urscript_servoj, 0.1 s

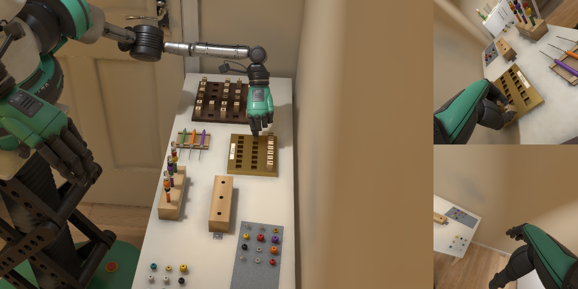R joints 99 79 -45 121 -88 104 -140, 368 -307 479, -1 0 -100, 100 0 -1, 96, tips 15 -12 123, 21 106 124, 4 106 125, -13 107 122, -28 104 102. L joints 39 41 -18 61 80 -83 -87, 535 362 48, 10 2 -99, -23 97 0, 4, tips 15 -34 124, 16 -59 125, 7 -45 63, -10 -43 56, -22 -42 51. Torso joints 304. Base. Camera 795 -789 1036, -24 71 -66, 95 31 0
servoj([1.7208, 1.3824, -0.7926, 2.1147, -1.5343, 1.8198, -2.4436]) # right
rq_move(0) # right
set_thumb([0.015, -0.012, 0.123]) # right
set_index([0.021, 0.106, 0.124]) # right
set_middle([0.004, 0.106, 0.125]) # right
set_ring([-0.013, 0.107, 0.122]) # right
set_little([-0.028, 0.104, 0.102]) # right
servoj([0.6785, 0.7155, -0.3202, 1.0585, 1.4015, -1.4421, -1.5252]) # left
rq_move(245) # left
set_thumb([0.015, -0.034, 0.124]) # left
set_index([0.016, -0.059, 0.125]) # left
set_middle([0.007, -0.045, 0.063]) # left
set_ring([-0.010, -0.043, 0.056]) # left
set_little([-0.022, -0.042, 0.051]) # left
set_torso([0.304])
set_base([0.000, 0.000, 0.0000])

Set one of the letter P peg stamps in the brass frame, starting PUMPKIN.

servoj([0.6786, 0.7136, -0.3211, 1.0543, 1.4001, -1.4395, -1.5285]) # left
rq_move(255) # left
set_thumb([0.016, -0.041, 0.122]) # left
set_index([0.017, -0.052, 0.123]) # left
set_ring([-0.011, -0.042, 0.057]) # left
set_little([-0.021, -0.042, 0.051]) # left
set_base([0.000, 0.000, 0.0001])
